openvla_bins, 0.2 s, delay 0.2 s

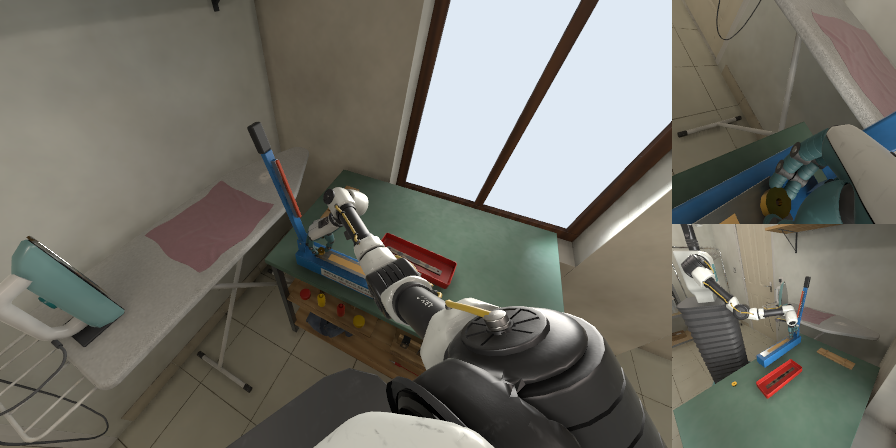R -51 89 876, 1 69 72, -100 5 -4, 19, tips 14 29 124, 24 64 125, 6 63 125, -10 41 58, -21 41 53. Base. Head -33 46. Camera 793, 0 -69 -73

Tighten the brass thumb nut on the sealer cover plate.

128 128 128 129 172 174 11 128 128 128 128 128 128 128 127 127 128 129 127 128 128 128 128 128 128 128 128
